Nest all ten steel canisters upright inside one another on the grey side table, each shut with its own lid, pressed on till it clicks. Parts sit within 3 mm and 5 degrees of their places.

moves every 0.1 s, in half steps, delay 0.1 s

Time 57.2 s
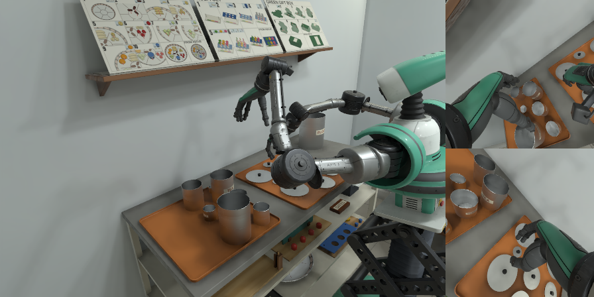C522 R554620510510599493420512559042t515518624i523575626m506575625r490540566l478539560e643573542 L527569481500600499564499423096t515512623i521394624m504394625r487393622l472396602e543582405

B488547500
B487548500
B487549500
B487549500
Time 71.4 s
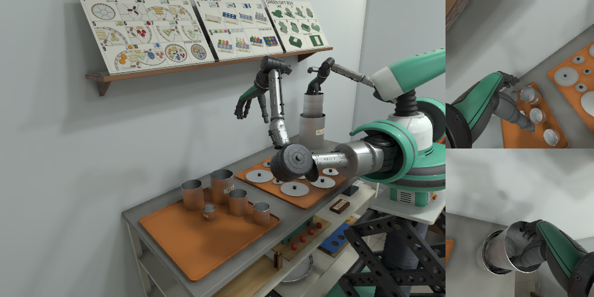C522 R638589650502600492473508596070t517514628i521603625m502595630r489587619l482534562e704569578 L530569493500600499564499423096t515512623i521394624m504394625r487393622l472396602e546582417

R500564497
R501570499501500501500
R501572499
R500572497501500501500
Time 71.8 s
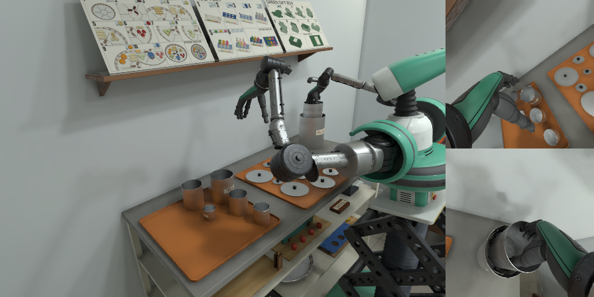C522 R638603649502600493472507596070t517514628i521603625m502595630r489587619l482534562e709575579 L530569493500600499564499423096t515512623i521394624m504394625r487393622l472396602e546582417

R500572497
R500572497
R499572499
R500568500
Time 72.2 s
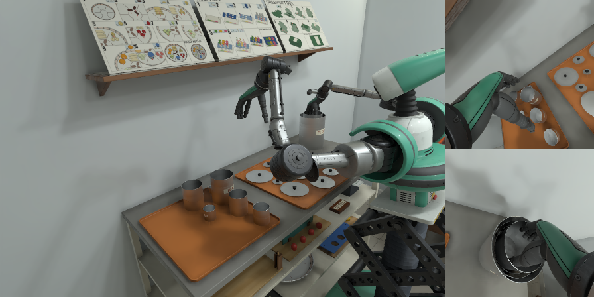C522 R638620649501600493472507596070t517514628i521603625m502595630r489587619l482534562e713581580 L530569493500600499564499423096t515512623i521394624m504394625r487393622l472396602e546582417

R500560500
R500546500
R500530500
R500512497
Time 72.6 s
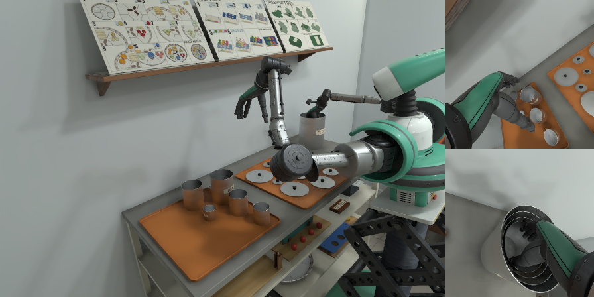C522 R638632649501600493472507596070t517514628i521603625m502595630r489587619l482534562e714586580 L530569493500600499564499423096t515512623i521394624m504394625r487393622l472396602e546582417

hold
hold
hold
R500502503
R500504506
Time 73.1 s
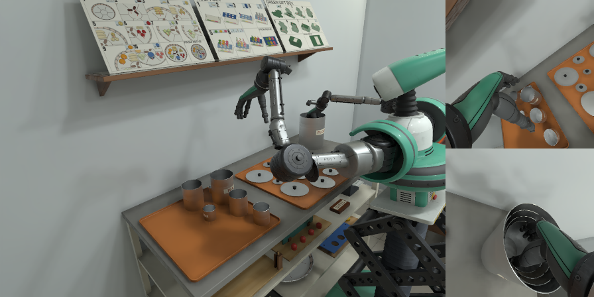C522 R638633649501600494472506596070t517514628i521603625m502595629r489587619l482534562e714587580 L530569493500600499564499423096t515512623i521394624m504394625r487393622l472396602e546582417

hold
hold
hold
Rt498485497i502492501m504506496r499464482l497505498
R499504504t498490497i502487501m504500496r501453448
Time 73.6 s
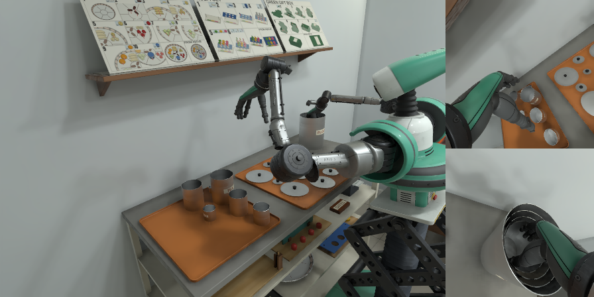C522 R637633650501600494472506596071t517514628i521603625m502595630r489587619l482534562e714587580 L530569493500600499564499423096t515512623i521394624m504394625r487393622l472396602e546582417

Rt498492497i502487500m504501496r501459449
R496504502t500494498i501489500m501498498
R496504502t500498499i500489500m501495499
R497504503t500503499i500488500m500491499
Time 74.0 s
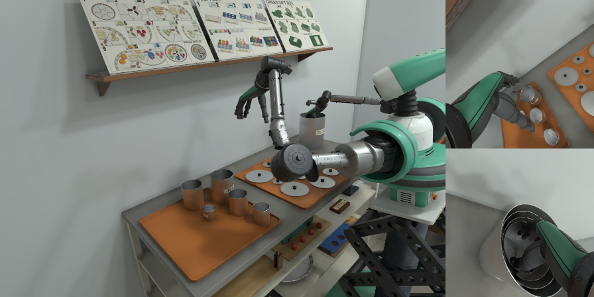C522 R637633650501600495473505596055t515517625i524588625m506586626r490540568l478539560e713587580 L530569493500600499564499423096t515512623i521394624m504394625r487393622l472396602e546582417

Rt500509500i500489500m500488500
R499502501t501510500i500488500m500488500
Rt500510500i500488500m500488500
R501500501t500504500i500488500m500489500
